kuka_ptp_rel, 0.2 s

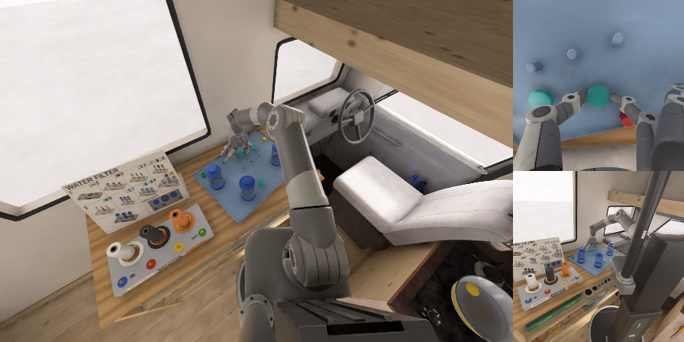R joints -3 71 30 64 -53 62 -93, 717 224 33, 0 0 -100, -40 92 0, 39, tips 0 -33 176, 30 121 161, 0 29 179, -30 122 159. Torso joints 841. Base. Camera 10 154 897, 55 -2 -84, -5 -100 0

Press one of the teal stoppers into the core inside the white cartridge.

GRIP(22.6)
SET_thumb({thumb_x 0.0, thumb_y 3.7, thumb_z -1.8})
SET_index({index_x 0.0, index_y -2.6, index_z 2.4})
SET_middle({middle_x 0.0, middle_y -8.0, middle_z -3.6})
SET_ring({ring_x 0.0, ring_y -3.2, ring_z 2.1})
